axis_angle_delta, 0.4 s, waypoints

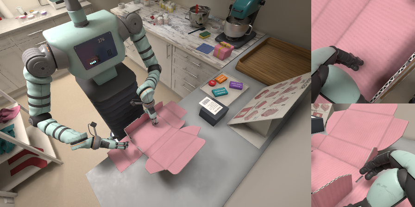R 369 -149 968, -11 67 -74, 96 27 10, 58, tips 13 3 105, 18 74 105, 3 74 105. L 339 56 933, -38 -1 -93, -93 4 38, 81, tips 13 6 103, 18 -88 105, 3 -89 105. Base. Camera 748 -173 1676, -50 35 -79, 64 76 -7

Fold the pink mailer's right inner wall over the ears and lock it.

right position: -1.3 -5.5 -1.6; rotation: -0.04 -0.84 0.54 17.3; gripper: 5.8; thumb: 0.0 0.1 0.0; index: 0.0 0.0 0.0; middle: 0.0 0.1 0.0
left position: 0.0 -0.1 -0.9; rotation: -0.28 0.96 -0.05 2.2; thumb: 0.0 0.0 0.0; index: 0.0 -0.1 0.0; middle: 0.1 -1.9 -0.5
